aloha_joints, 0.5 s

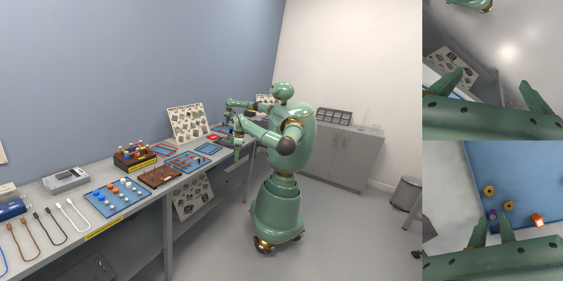R joints 82 76 -67 65 120 -109 53, 473 -628 47, 0 1 -100, 52 86 1, 23. L joints 101 72 -78 121 136 -122 92, 433 331 123, 1 0 -100, -1 100 0, 110. Torso joints 227. Base. Camera 535 1407 627, 4 -93 -37, -100 -7 7
[1.763, 1.254, -1.366, 2.118, 2.379, -2.127, 1.607, 1.00, 1.429, 1.334, -1.176, 1.132, 2.097, -1.902, 0.933, 0.21, 0.227, 0.000, 0.000, 0.000]

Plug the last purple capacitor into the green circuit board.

[1.763, 1.255, -1.366, 2.119, 2.379, -2.127, 1.607, 1.00, 1.382, 1.336, -1.183, 1.145, 2.062, -1.818, 0.905, 0.21, 0.227, 0.000, 0.000, 0.000]
